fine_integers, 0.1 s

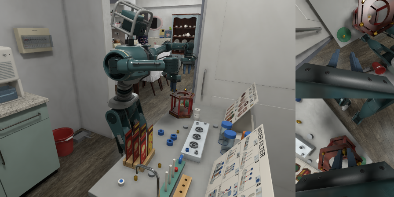R 308 120 1019, 1 0 -100, -83 56 0, 16. L 360 340 1112, 0 0 -100, -76 -65 0, 33. Base. Camera 592 -1092 1436, -35 86 -37, 93 38 1
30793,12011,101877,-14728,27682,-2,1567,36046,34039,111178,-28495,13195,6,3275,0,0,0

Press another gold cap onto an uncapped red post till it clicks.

30748,12036,101827,-14728,27682,-6,0,36048,34052,111155,-28496,13196,10,3275,-11,6,0
